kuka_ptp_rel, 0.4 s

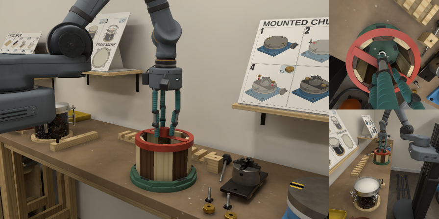R joints 26 3 27 133 -6 24 -112, 439 -201 154, -1 0 -100, 97 -22 -1, 45. Torso joints 877. Base. Camera -251 -704 414, 79 58 -22, 59 -81 1

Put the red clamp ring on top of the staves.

PTP_REL {A1 -0.37, A2 -0.12, A3 -5.26, A4 -6.30, A5 -5.02, A6 12.95, A7 1.72}
GRIP(46.1)
